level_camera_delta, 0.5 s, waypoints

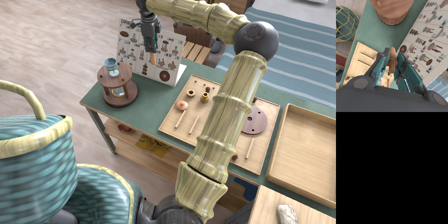R -94 724 839, 0 100 -1, 23 1 97, 20. Camera 1065, -2 84 55, 100 2 0

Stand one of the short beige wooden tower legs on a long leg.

R323420479500485500480
